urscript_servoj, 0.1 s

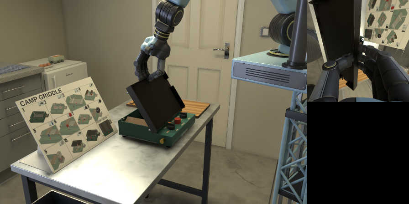R joints -48 22 6 128 -53 18 83, 454 435 311, 35 13 -93, 87 32 38, 1, tips 0 -18 177, 30 7 177, 0 7 177, -30 7 176. Torso joints 701. Base. Camera -452 1228 611, 70 -64 -33, -68 -74 -1
servoj([-0.8389, 0.3915, 0.1078, 2.2313, -0.9319, 0.3162, 1.4431])
rq_move(253)
set_thumb([0.000, -0.018, 0.177])
set_index([0.030, 0.007, 0.177])
set_middle([0.000, 0.007, 0.177])
set_ring([-0.030, 0.007, 0.176])
set_torso([0.701])
set_base([0.000, 0.000, 0.0000])

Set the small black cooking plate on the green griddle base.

servoj([-0.7124, 0.3691, 0.1443, 2.2483, -0.8486, 0.3060, 1.2740])
rq_move(255)
set_thumb([0.000, 0.018, 0.156])
set_index([0.030, -0.010, 0.169])
set_middle([0.000, -0.008, 0.170])
set_ring([-0.030, -0.008, 0.169])
set_base([0.000, 0.000, -0.0001])
